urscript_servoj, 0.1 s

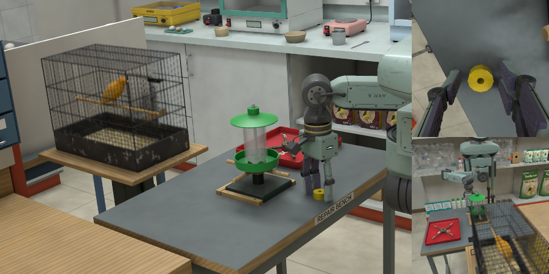R joints 88 98 -79 125 -77 94 -35, 578 -159 19, 0 0 -100, 96 -29 0, 50. Torso joints 615. Base. Camera -331 1054 701, 69 -65 -33, -71 -70 -9
servoj([1.5321, 1.7121, -1.3809, 2.1740, -1.3426, 1.6434, -0.6120])
rq_move(148)
set_torso([0.615])
set_base([0.000, 0.000, 0.0000])

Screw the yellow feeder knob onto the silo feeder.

servoj([1.5375, 1.7111, -1.3761, 2.1793, -1.3450, 1.6393, -0.6118])
rq_move(233)
